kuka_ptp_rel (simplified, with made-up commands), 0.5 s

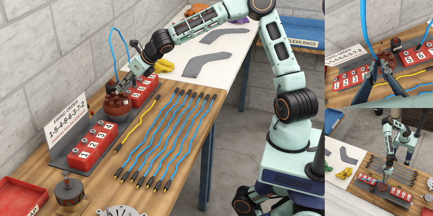R joints -132 -38 -112 102 -73 37 61, 682 6 188, 64 0 -77, -9 -99 -7, 13. Torso joints 313. Base. Camera 52 1094 924, 32 -76 -56, -93 -38 -2

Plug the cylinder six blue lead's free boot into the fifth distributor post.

PTP_REL {A1 -6.30, A2 -5.73, A3 -7.13, A4 -6.00, A5 -12.92, A6 -4.89, A7 1.93}
GRIP(0.5)
